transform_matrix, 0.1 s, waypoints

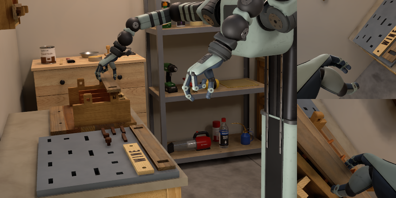R 459 -547 178, -1 -4 -100, 99 -17 0, 51, tips 14 7 105, 19 71 106, 5 70 105, -8 37 47. L 473 346 270, 0 0 -100, -98 19 0, 35, tips 13 -16 104, 20 -63 105, 5 -63 105, -8 -34 55. Base. Camera 1040 1363 540, -37 -90 -23, -92 39 -5
right matrix: 0.165 0.986 -0.007 0.459 0.986 -0.165 -0.036 -0.547 -0.037 -0.001 -0.999 0.178; gripper: 0.051; thumb: 0.014 0.007 0.105; index: 0.019 0.071 0.106; middle: 0.005 0.070 0.105; ring: -0.008 0.037 0.047
left matrix: -0.186 -0.983 0.004 0.473 -0.983 0.186 0.003 0.346 -0.004 -0.003 -1.000 0.270; gripper: 0.035; thumb: 0.013 -0.016 0.104; index: 0.020 -0.063 0.105; middle: 0.005 -0.063 0.105; ring: -0.008 -0.034 0.055
base: 0.000 0.000 0.000

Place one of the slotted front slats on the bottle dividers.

right matrix: 0.167 0.986 -0.008 0.459 0.986 -0.168 -0.026 -0.547 -0.027 -0.004 -1.000 0.178; gripper: 0.037; thumb: 0.014 0.025 0.103; index: 0.019 0.061 0.105; middle: 0.005 0.063 0.104
left matrix: -0.191 -0.982 0.004 0.473 -0.982 0.191 0.003 0.347 -0.004 -0.003 -1.000 0.269; gripper: 0.034; thumb: 0.012 -0.016 0.104; index: 0.020 -0.062 0.105; ring: -0.008 -0.034 0.054
